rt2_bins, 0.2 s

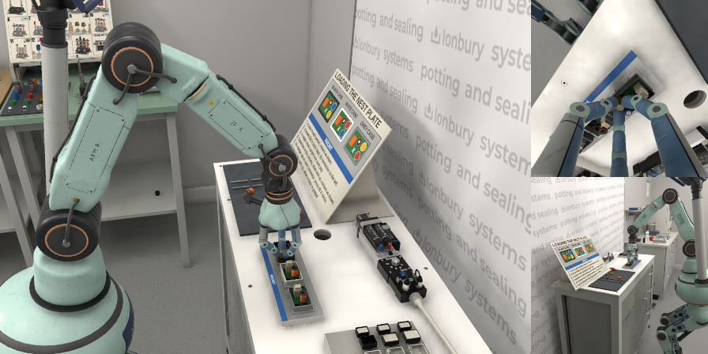R 405 -1 49, 5 0 -100, 97 24 5, 8, tips 0 -11 146, 11 6 147, -11 6 147. Base. Camera 185 -920 845, 17 83 -53, 98 -20 0

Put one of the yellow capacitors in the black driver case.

0 128 128 128 128 128 128 255 128 126 129 132 129 130 124 130 130 128 128 128
